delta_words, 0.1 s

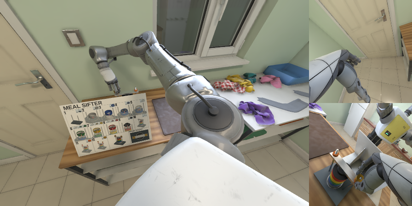R -249 424 538, 1 100 0, 54 0 -84, 20, tips 15 30 134, 25 64 135, 7 68 137, -11 44 65. L -620 255 -161, 0 100 0, 78 0 -62, 104, tips 9 10 133, 25 -112 135, 6 -113 135, -11 -113 131. Base. Head -51 45. Camera 627, 0 71 71, 100 0 0

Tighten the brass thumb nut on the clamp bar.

R down 1 away 1 cw 27 close 15t501512497i499494498m499489496r500501498 L away 1 tipaway 0 B500500500 E501500
